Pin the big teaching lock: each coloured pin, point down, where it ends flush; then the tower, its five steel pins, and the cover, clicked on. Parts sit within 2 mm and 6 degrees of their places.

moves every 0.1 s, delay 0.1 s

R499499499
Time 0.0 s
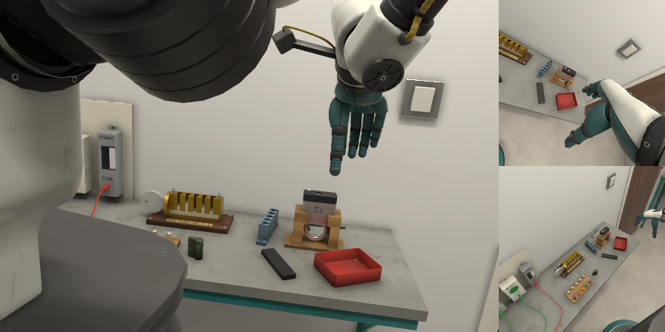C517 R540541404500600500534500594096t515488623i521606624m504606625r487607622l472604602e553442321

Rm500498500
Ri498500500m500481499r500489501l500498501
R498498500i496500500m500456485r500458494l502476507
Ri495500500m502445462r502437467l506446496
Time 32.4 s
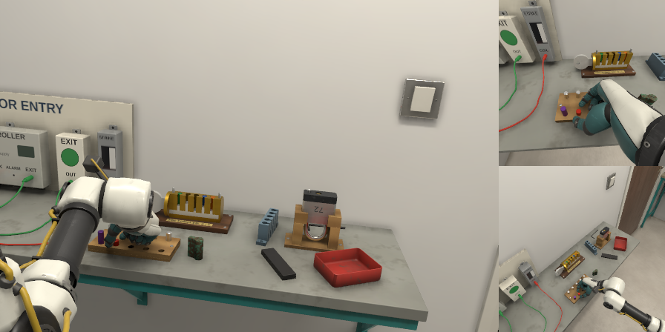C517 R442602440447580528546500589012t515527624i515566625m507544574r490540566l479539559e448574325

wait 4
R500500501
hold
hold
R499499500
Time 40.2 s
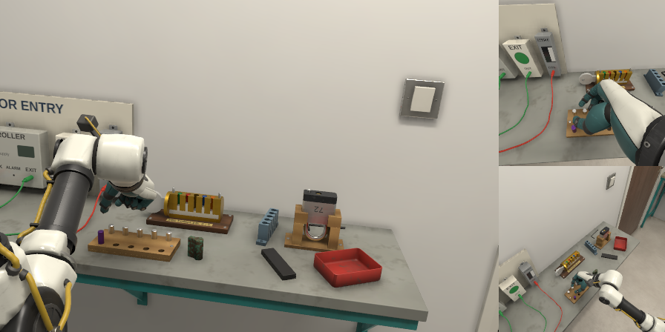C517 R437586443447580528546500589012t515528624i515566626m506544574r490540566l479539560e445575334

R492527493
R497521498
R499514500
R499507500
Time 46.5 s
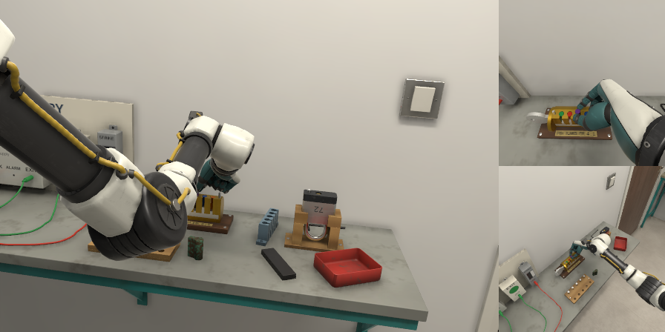C517 R478586479445580524540500592005t516532625i516559627m506544569r490541561l478540555e470555368

R506485498i499517499m500499503r500499503
R521484495t499491500i499512500m500499504r500498503
R534487493500501500500i500504500m500500502r500499503l500500502
R532493492500508500500m500501502
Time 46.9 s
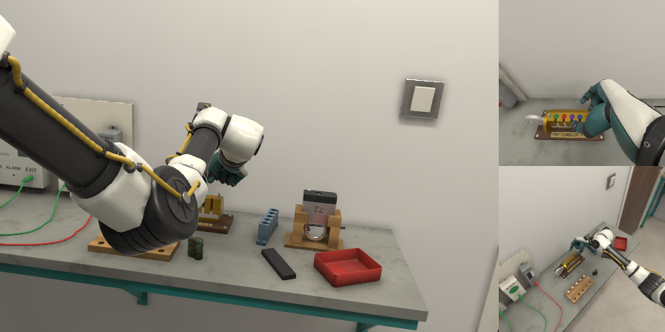C517 R484581478445580524540500592026t516518624i515575626m506543572r490540564l478540557e473553368

R522497493500515500500r500500502
R514499493500518500500r500500501
R511498495501518500500i500499500m500500501l501499501
R509499495501518500500
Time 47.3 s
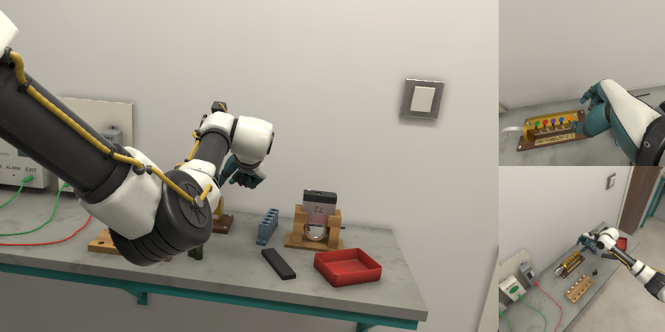C517 R494580476451580535558500581027t515518625i515576625m506544574r490540566l478540558e478552363

R510500495500519500500
R510500496500519500500
R509500496500519500500l500500501
R508499496500519500500
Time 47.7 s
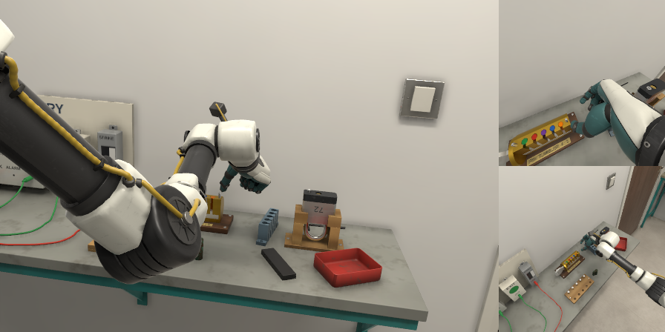C517 R499581474462579548579500562026t515518625i515575625m506544574r490540566l479539559e475556359

R508499496500518500500
R508500496500518500500
R508500497500519500500
R508500497500519499500
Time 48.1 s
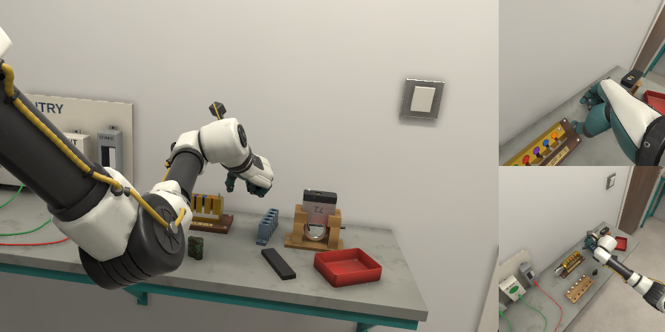C517 R504581473476579556593501538026t515518625i515575625m506544574r490540566l478539560e470559359

R508501497500519499500
R508500497501519500500
R508501497501519500500
R509501497500518500500
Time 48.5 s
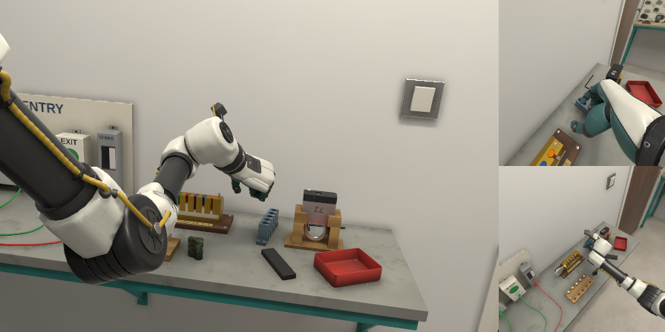C517 R509582472493579561599500510026t515518625i515575625m506544574r490540566l478539560e464561363

R510501497500519500500
R510502497500519499500
R510503497500518499500
R512505497500515500500
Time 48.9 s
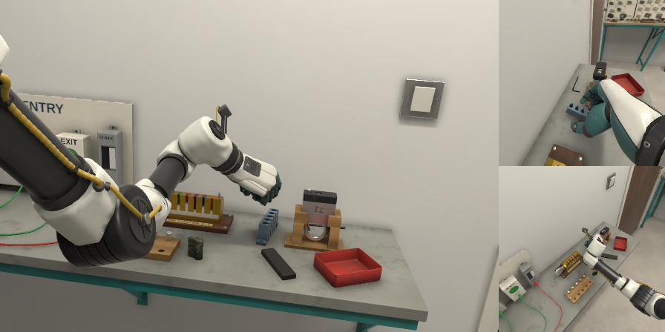C517 R514584471511579561598500483026t515518625i515575625m506544574r490540566l478539560e460560369

R513507497500510500500
R511509497500506500500
R506508497
R502504498
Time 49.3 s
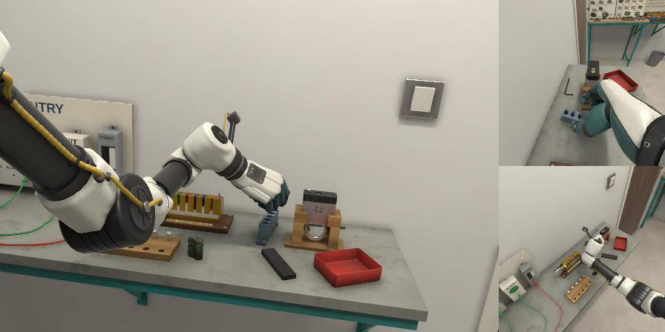C517 R519588470518579559595500470026t515518625i515575625m506544574r490540566l478539560e458557374

hold
hold
hold
R499504499
R498511499
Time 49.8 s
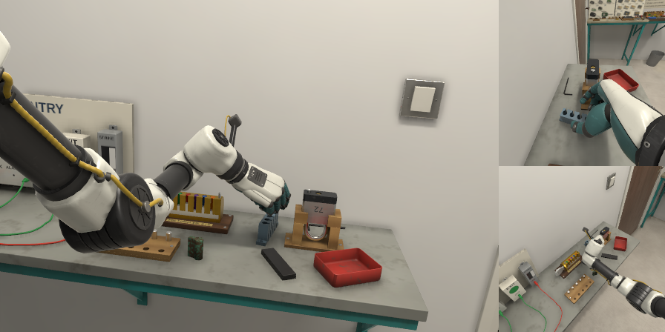C517 R520589470519579559595500470026t515518625i515575625m506544574r490540566l478539560e458557374

R498516499
R498515499
R498512499
R498508499
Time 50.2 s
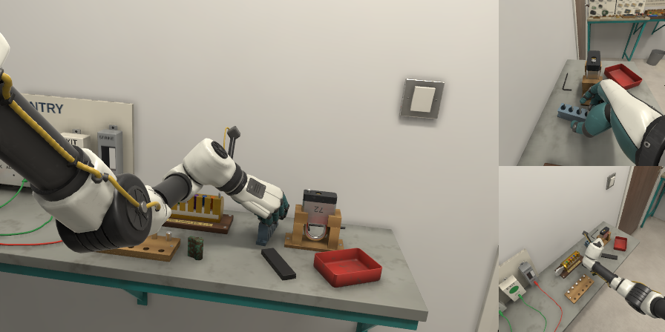C517 R520596470519579559595500470026t515518625i515575625m506544574r490540566l478539560e457557374

R499503499
hold
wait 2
Rt500506500i500495500
hold
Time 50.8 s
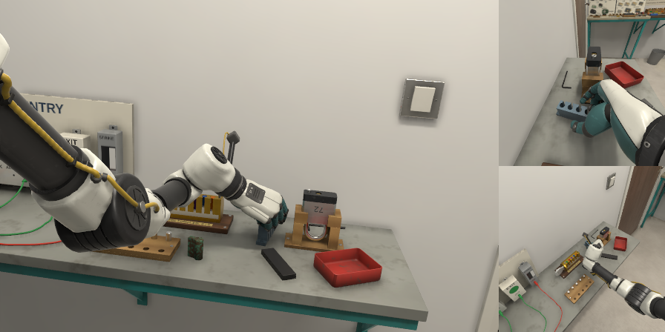C517 R519598470518579559595500470026t515518625i515575625m506544574r490540566l478539560e457557375

Rt500505500i500495500
Rt499505500i499495500
Rt499505500i499495500
Rt500505500i500495500
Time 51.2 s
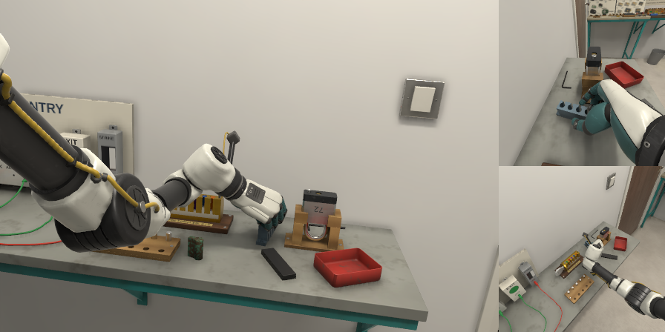C517 R519598470518579559595500470017t515524625i515569626m506544574r490540566l478539560e457557375

Rt500505500i500494500
Rt500505500i501494500
Rt500505500i500499500
Rt500503499i500495499
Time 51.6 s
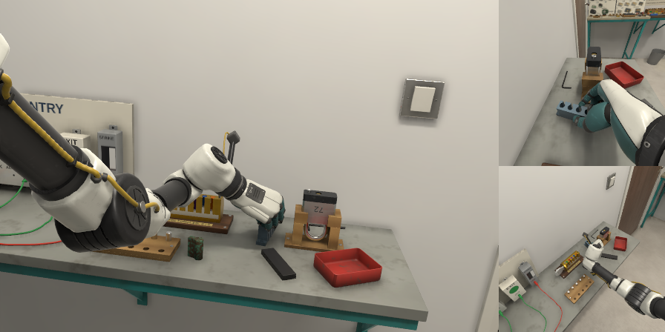C517 R520598470519579559595500470009t515530625i515564626m506544574r490540566l478539560e457557375

Rt501507497i501491497m500500498r500501498l501500498
Rt501508497i502490497m500500497r500500497
R498497499t501509497i502490497m500500497r500500497l501500497
R498490499m500500497r500500497
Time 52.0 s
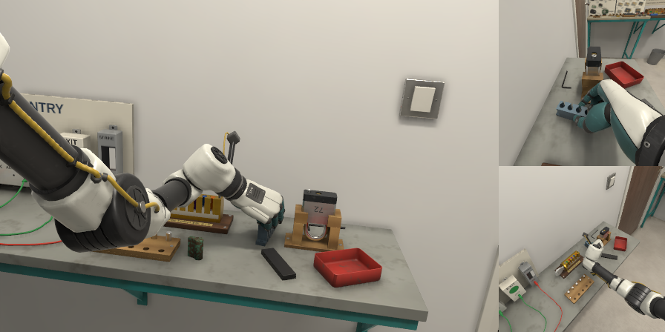C517 R520598470518579559595500470008t515530624i516562626m506544572r490540564l479539558e457557375

R498481497t501509498m500500497r500500497l501500498
R496473489m500500497r500500497l500500498
R491472480500502500500
R486479470500503500500m500500497r500501497l500500498
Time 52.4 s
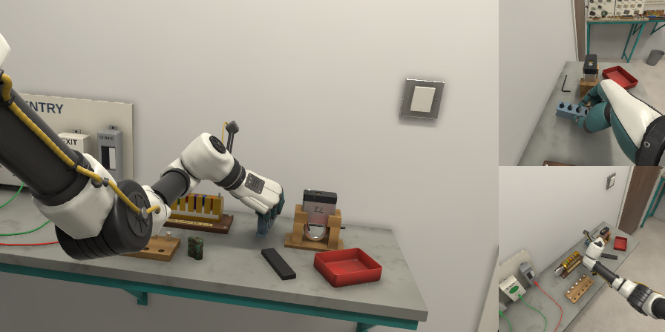C517 R518591468519579559595500469008t515530624i516562626m506544568r490540560l479540555e458559372

R482489463500504500500
R482498461500504500500i501491498m500500497r500501498l500501498
R484503465500503500500
R486506468500502500500
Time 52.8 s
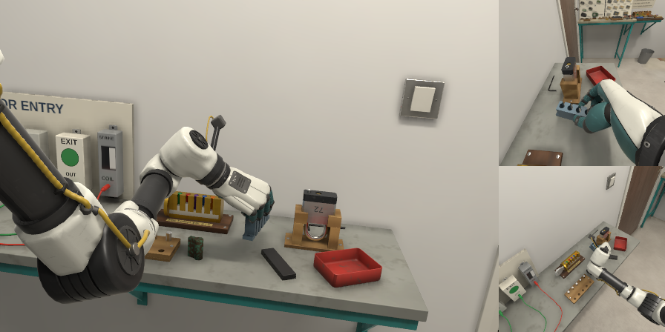C517 R511588453522579558593501464008t515530624i516562626m507544565r490541558l478540553e458565359

R487507472500502500500m500501499r500501499l500501499
R489508478500502500500
R491511483
R494513489
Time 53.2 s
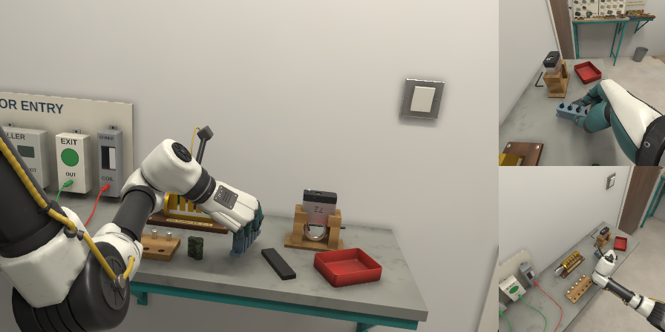C517 R506592442523579557592501462008t515530624i516562626m507545564r490542557l478541552e457569348

R497512495
R499509498
R499506499
R499503500
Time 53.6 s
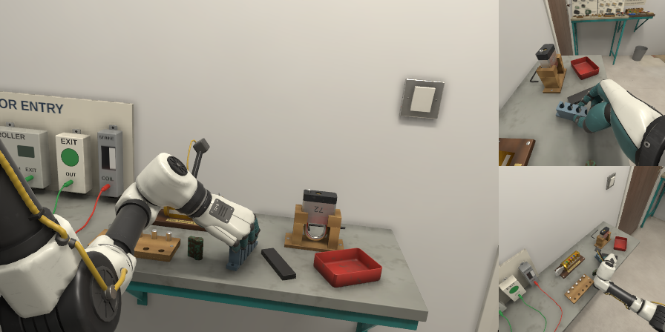C517 R505597440523579557592501462008t515530624i516562626m507545564r490542557l478541552e456571344

hold
hold
R499498499
hold
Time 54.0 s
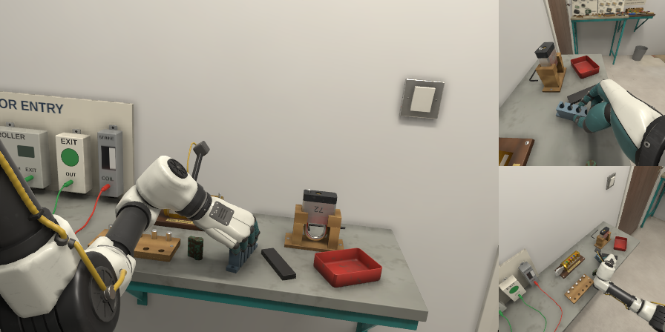C517 R505598440523579557592501461008t515530624i516562626m507545564r490542557l478541552e455571345

hold
Rt503509498r499501500
hold
hold
Rt500505499i500495499
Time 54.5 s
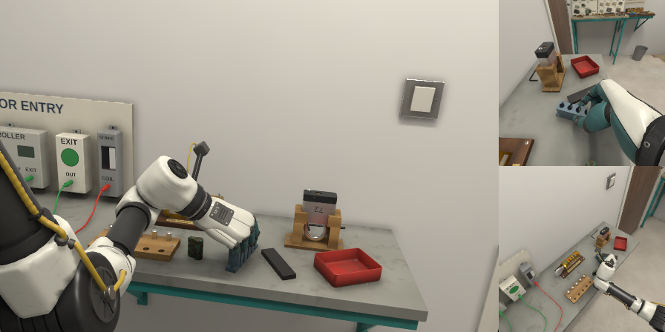C517 R505598440523579557592501462008t516530624i516562626m507545564r490542557l478541552e455571344

R499497500t499500500i500499500r501500500
R499496500t499498500i500502500
R499494499t500496500i500504500
R499489499t500490499i500511499m500500502r500499502l500500501
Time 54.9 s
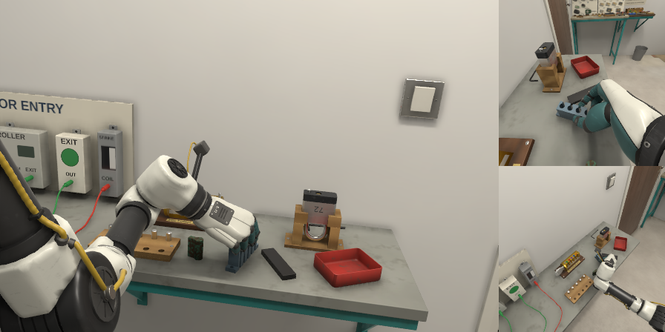C517 R505598440523579557592501462011t515529625i515563626m507545564r490542557l478541552e455571345

R499484499t500489500i500512499m500499505r500498504l501498503
R499479500499497500500t500493500i500508499m500498507l500499503
R500478500498494500500m500499507l501498503
R501485500496489501500r500500502l501498503
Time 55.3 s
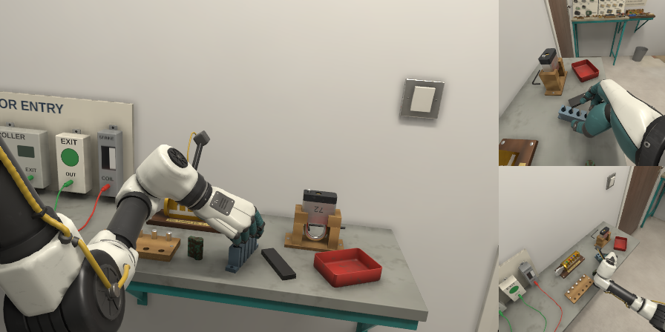C517 R505592440522579557593501463026t515518624i515575625m507544569r491541560l478540554e457570345

R501492500495484501500m500500503l501499503
R501495500494482501500i500499500r500500502
R501496500494482501500r499500502
R501496500494482500500l500500501
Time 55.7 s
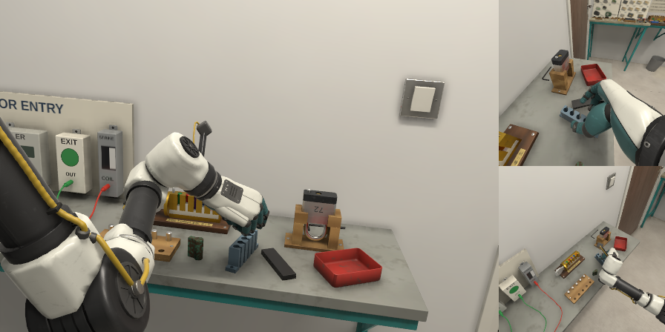C517 R506588440509583555599500483026t515518624i515576625m507543574r491541563l479539558e465567340

R501497500494482500500r500500502l500500501
R500496501494482500500r500500502l500500501
R500496501494482499500
R500496501494482499500
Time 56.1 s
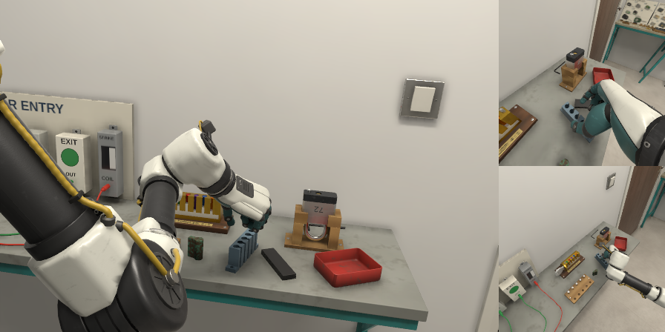C517 R506587440495588547600500510026t515518624i515575625m507543574r490540565l479539559e476562336

R500497501495483499500
R500496502495482498500
R500497502495482497500
R500496502495482497500
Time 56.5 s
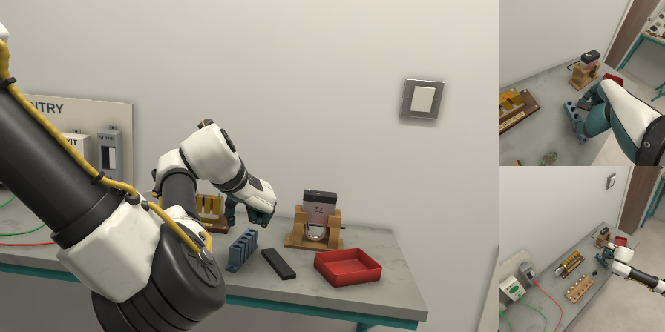C517 R506587440486592537593500536026t515518624i515575625m507543574r490540566l479539559e485555333

R500497501495482497500
R500497501495482497500
R499497501495482496500
R499496502495482496500
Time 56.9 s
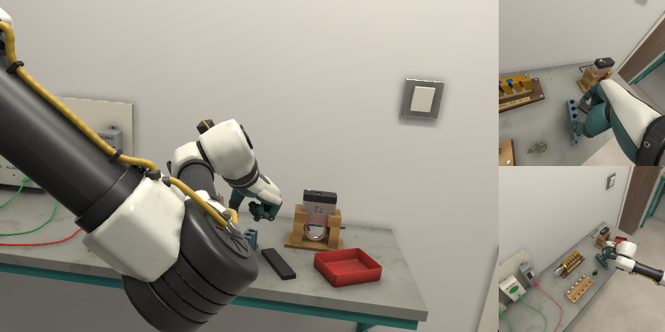C517 R506586441481595525580500560026t515518624i515575625m507543574r490540566l479539559e491549332

R499497502496482496500
R499497501497482496500
R499497501497483495500
R498497501497482495500
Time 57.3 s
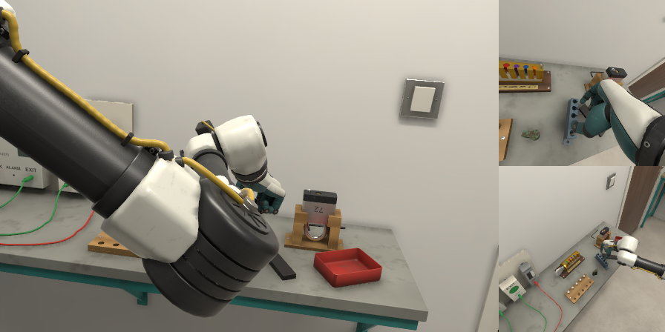C517 R506586441482597514561500579026t515518624i515575625m507543574r490540566l479539559e495544333

R498497501497482495500
R498497501497482494500
R498498501498482494500
R498499500499482494500
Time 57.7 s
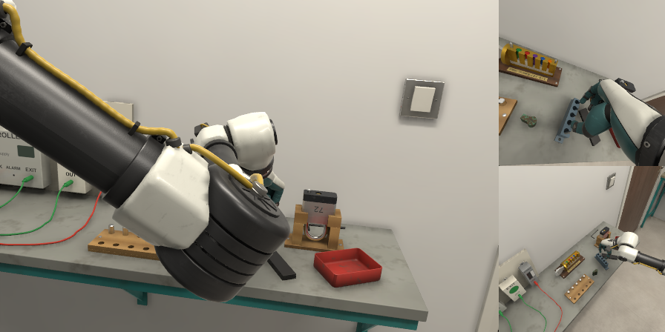C517 R506585441487599505538500592026t515518624i515575625m507543574r490540566l479539559e497541335

R498499500499482494500
R498499500499482494500
R498500500499482494500
R498500500500482494500
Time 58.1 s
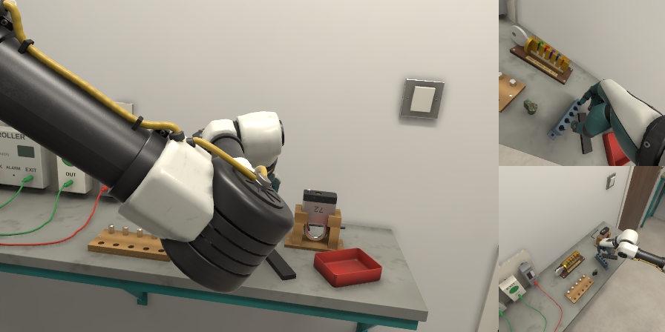C517 R506585441495600501512500599026t515518624i515575625m507543574r490540566l479539559e498540336

R497500500500483495500
R497499500501482494500
R498499499501482494500
R498499499502482494500
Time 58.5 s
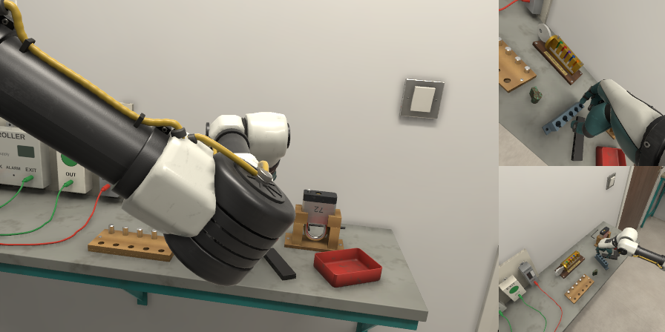C517 R506586441504600500486500599026t515518624i515575625m507543574r490540566l479539559e498539337

R498500499502482495500
R498500499502482495500
R498500499502482494500
R498500499503482495500
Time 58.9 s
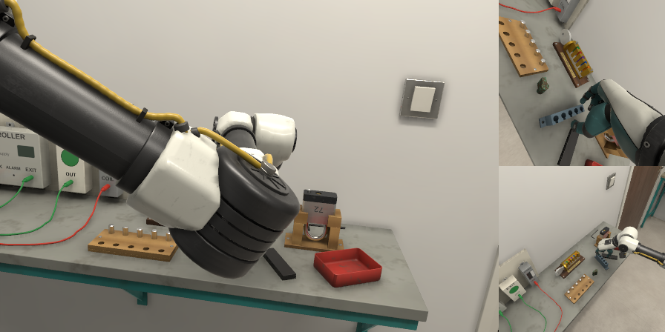C517 R506587441511599505460500592026t515518624i515575625m507543574r490540566l479539559e499537338

R498500498504482495500
R499499498504482495500
R499499498503483496500
R499500499504483496500
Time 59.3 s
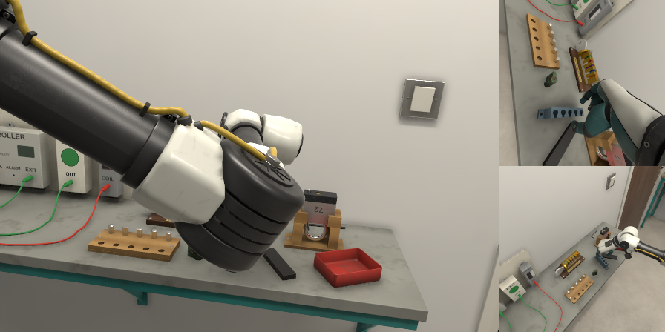C517 R506587441517598514437500577026t515518624i515575625m507543574r490540566l479539559e500536338

R499500498505482496500
R499500498505482496500
R499500498505482497500
R499501498505482497500
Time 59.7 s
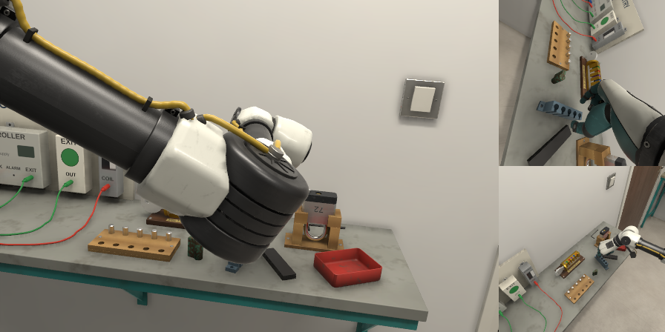C517 R506588441518595525419500558026t515518624i515575625m507543574r490540566l479539559e501534339

R499500499505483498500
R499499499503489499500
hold
hold
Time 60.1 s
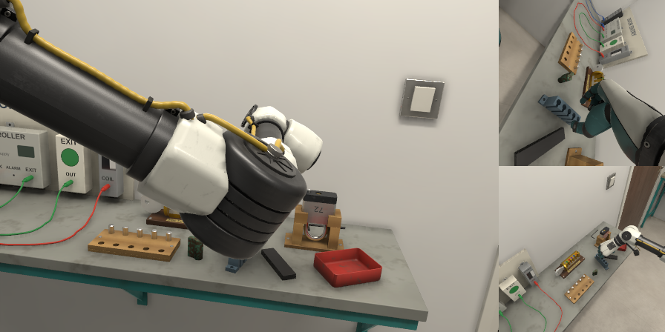C517 R505588441514593535408499538026t515518624i515575625m507543574r490540566l479539559e501534341

hold
R498506499
R498514499
R499518500
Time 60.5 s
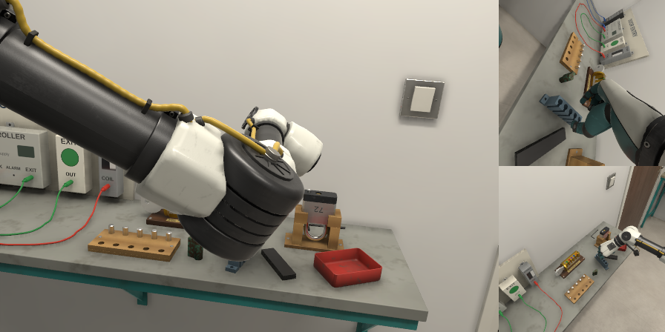C517 R505590440514593535407499538026t515518624i515575625m507543574r490540566l479539559e500535341

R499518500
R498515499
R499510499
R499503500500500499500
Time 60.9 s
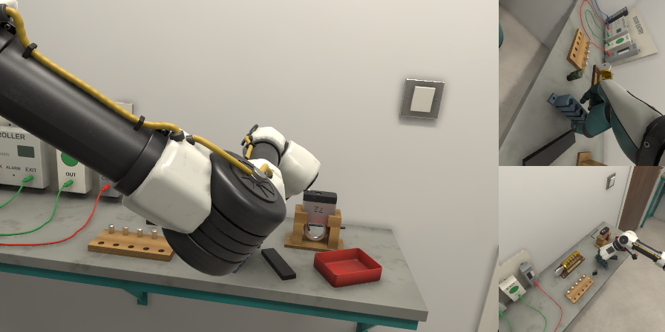C517 R505598441514593535407499538026t515518624i515575625m507543574r490540566l479539559e497540343

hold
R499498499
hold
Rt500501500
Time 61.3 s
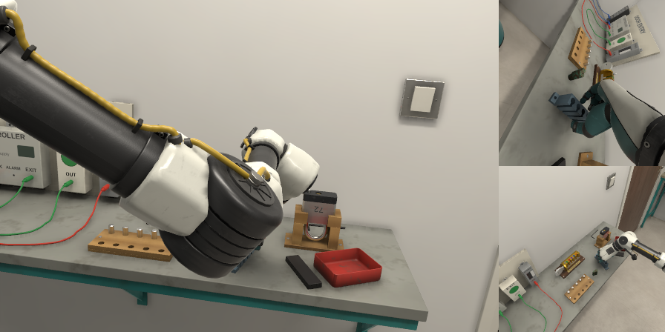C517 R505599441514593535407500538026t515518624i515575625m507543574r490540566l479539559e496541343

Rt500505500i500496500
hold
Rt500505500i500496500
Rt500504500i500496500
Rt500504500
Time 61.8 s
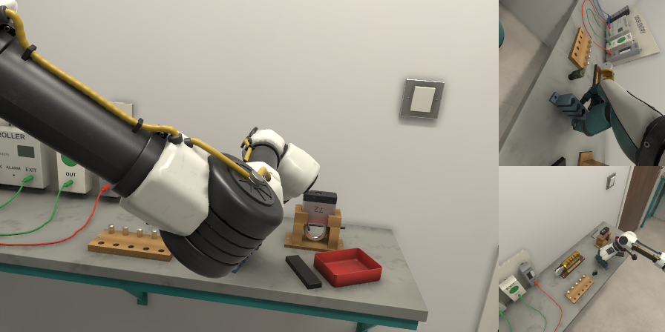C517 R505599440514593535407500538019t515523625i515571625m507543574r490540566l479539559e496541343

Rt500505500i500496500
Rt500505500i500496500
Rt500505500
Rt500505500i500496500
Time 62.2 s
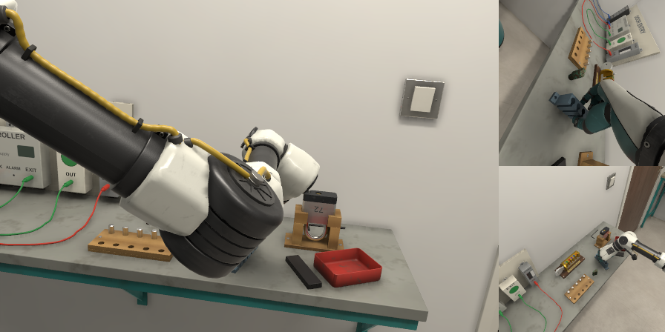C517 R505599440514593535407500538012t516528625i516566625m507543574r490540566l479539559e496541343

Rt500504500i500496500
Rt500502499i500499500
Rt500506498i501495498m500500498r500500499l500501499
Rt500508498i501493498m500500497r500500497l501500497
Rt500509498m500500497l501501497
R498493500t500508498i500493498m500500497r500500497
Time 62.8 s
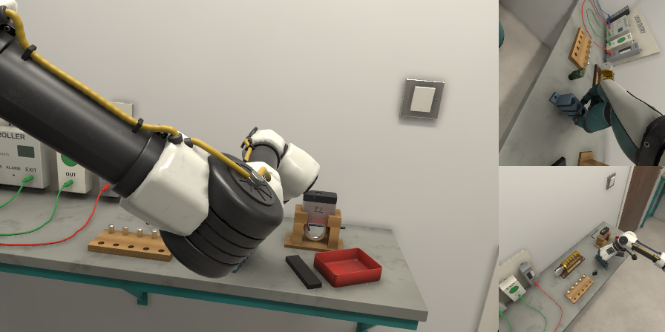C517 R506599440514593535407500538008t515531624i516564625m507543572r490540564l479539558e496541343

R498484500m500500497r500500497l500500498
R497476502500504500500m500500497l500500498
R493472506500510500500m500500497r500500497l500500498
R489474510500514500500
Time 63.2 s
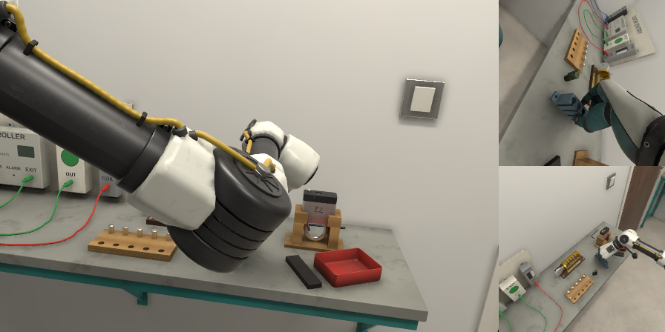C517 R505594441515593534408500540007t515532624i515564625m507544569r490540561l479539555e498538342

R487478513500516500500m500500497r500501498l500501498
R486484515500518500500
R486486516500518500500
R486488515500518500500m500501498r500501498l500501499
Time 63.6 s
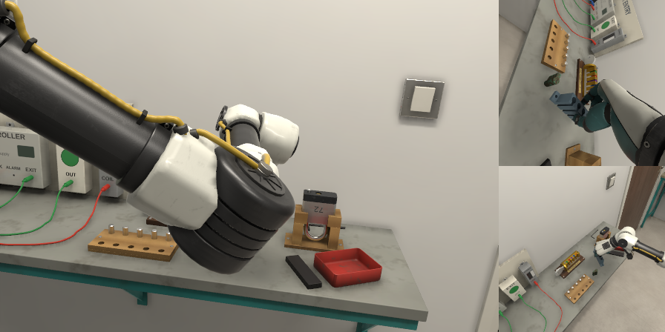C517 R501585446522593529420500560007t515532624i515565625m507544565r490541558l478540553e498539341

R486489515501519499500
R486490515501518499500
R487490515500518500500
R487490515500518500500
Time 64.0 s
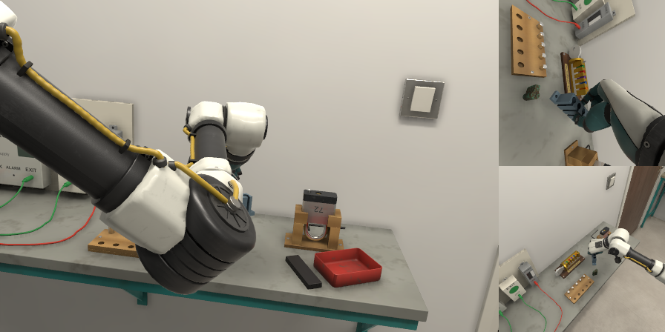C517 R496581453530593523439500579008t515532624i515565625m507545563r490542557l478541552e488549346

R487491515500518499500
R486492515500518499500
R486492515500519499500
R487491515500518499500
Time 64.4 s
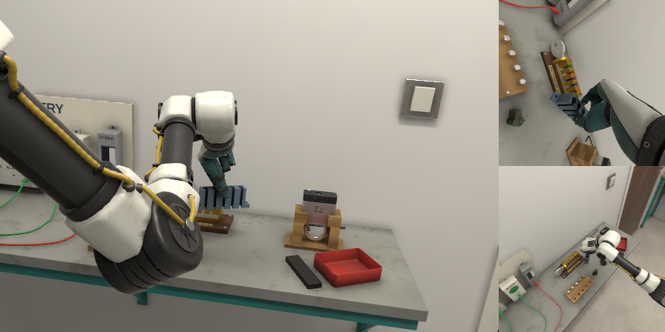C517 R491578459534593513463500593008t515532624i515565625m507545563r490542557l478541552e474558357

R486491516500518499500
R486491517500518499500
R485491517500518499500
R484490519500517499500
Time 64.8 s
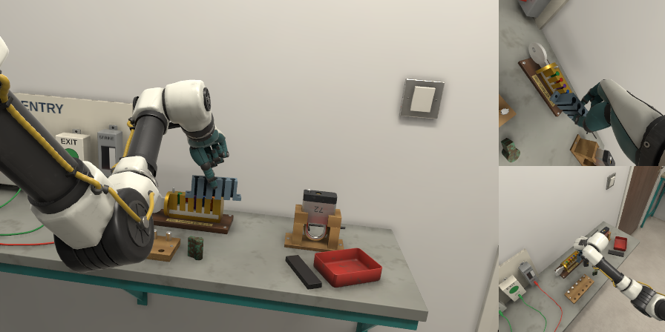C517 R486575467537593503490500599008t515532624i515565625m507545563r490542557l478541552e457560370

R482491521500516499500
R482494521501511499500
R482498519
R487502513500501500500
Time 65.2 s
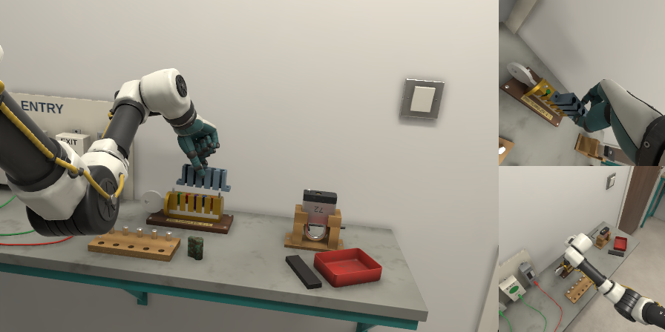C517 R479573476537593495512500599008t515532624i515565625m507545563r490542557l478541552e444556382

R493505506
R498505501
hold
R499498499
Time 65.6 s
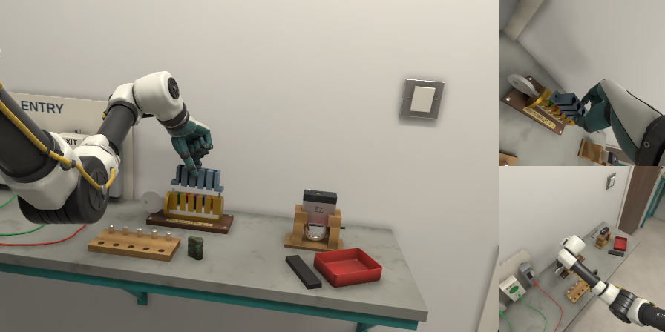C517 R476575480537593495513501599008t515532624i515565625m507545563r490542557l478541552e440554385

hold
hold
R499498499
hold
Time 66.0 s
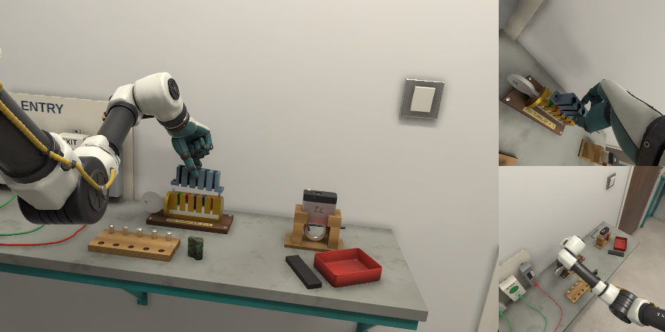C517 R476575480537593495513500599008t515532624i515565625m507545563r490542557l478541552e440554385

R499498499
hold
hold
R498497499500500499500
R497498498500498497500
